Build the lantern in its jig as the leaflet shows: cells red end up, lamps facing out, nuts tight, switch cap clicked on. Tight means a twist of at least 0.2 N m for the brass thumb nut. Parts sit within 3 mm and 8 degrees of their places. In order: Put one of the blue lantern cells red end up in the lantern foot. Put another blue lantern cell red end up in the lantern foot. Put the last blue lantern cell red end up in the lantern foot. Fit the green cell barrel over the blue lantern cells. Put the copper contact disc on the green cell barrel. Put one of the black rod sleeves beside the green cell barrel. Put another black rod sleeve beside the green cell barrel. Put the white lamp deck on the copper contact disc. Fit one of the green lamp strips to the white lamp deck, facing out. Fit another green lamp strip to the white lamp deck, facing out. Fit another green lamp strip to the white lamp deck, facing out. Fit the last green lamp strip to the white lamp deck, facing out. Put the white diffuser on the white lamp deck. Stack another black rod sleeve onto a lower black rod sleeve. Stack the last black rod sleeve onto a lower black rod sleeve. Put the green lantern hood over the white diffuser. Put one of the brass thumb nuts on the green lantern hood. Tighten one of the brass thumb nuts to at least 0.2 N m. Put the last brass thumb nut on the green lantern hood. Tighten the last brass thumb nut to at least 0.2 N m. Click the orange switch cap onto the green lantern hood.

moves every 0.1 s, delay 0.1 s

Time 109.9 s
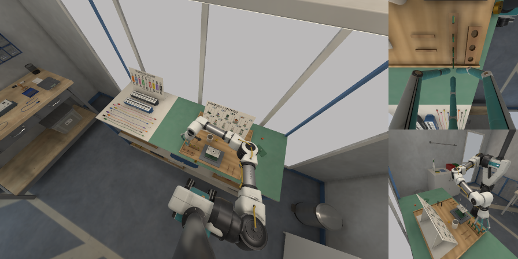C562 R475761364475596511420486441018t500485699i513508699m486507700e570682311

R499499499
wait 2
R499504499
R499510499
R499515499
R498515499
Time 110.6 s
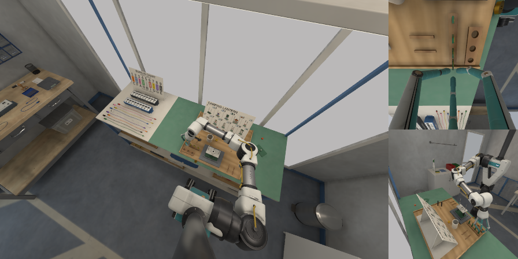C562 R475763364475596511420486441018t500485699i513508699m486507700e570684311

R498513499
R498510499
R499505500
hold
hold
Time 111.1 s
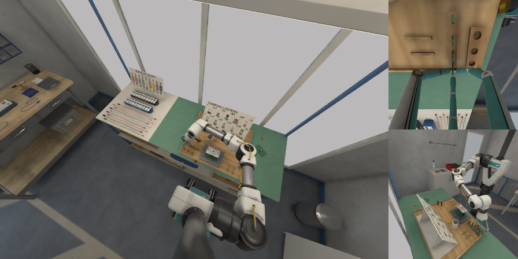C562 R475767364475596511420486441018t500485699i513508699m486507700e569686310

Rt500502500i498499500m503499500
Rt500504500i496498500m505498500
Rt500504500
Rt500504500i496498500m505497500
Rt500504500i496497500m504497500
Rt500504500m504497500
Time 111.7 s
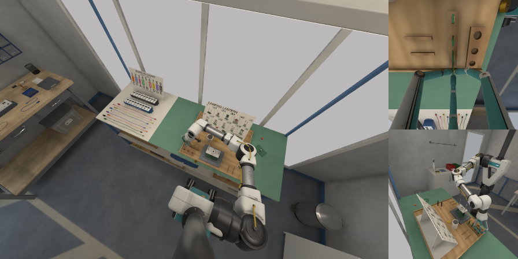C562 R475767364475596511420486441005t500491699i508505699m493504700e569686310

Rt500504500i496497500m505497500
Rt500502499i497498498m503498498
Rt500506497i492495496m508496496
Rt500510496i487492494m512493494
R499498499t500510496i487492494
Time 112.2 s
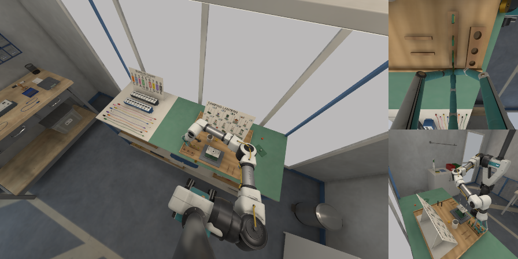C562 R475767364475596511420486441000t500493699i506504699m496502699e569686310

R499492499
R499483499500499499500t500506498i492494496m507496497
R502471498500495498500
R506461497500490497500
R513454494501484497500
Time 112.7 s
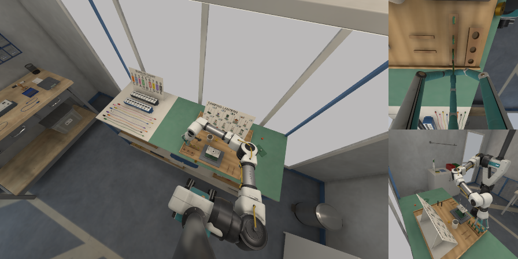C562 R476760363476596511423487438000t500493699i506504699m497502699e570681311

R519451490501480496500
R524451487500477496500
R527452485500476496500
R529453485500476496500i491493496
R532455485500476496500t500507497i490492495m509495496
